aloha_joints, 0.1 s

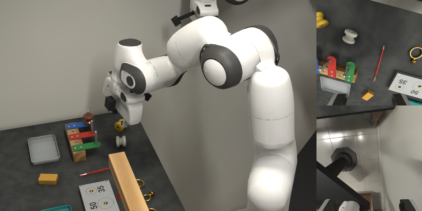R joints 119 -19 -82 107 -19 75 -183, 551 -91 358, 2 2 -100, 71 -70 -1, 80. L joints -15 8 24 124 -12 40 83, 635 282 189, 16 5 -99, -90 41 -12, 60. Camera -301 1414 1153, 48 -70 -53, -82 -57 0
[-0.269, 0.141, 0.423, 2.170, -0.205, 0.706, 1.443, 0.75, 2.080, -0.325, -1.430, 1.865, -0.324, 1.309, -3.201, 1.00]

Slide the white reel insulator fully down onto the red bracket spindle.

[-0.209, 0.285, 0.409, 2.076, -0.351, 0.656, 1.473, 0.75, 2.081, -0.325, -1.431, 1.865, -0.323, 1.310, -3.201, 1.00]
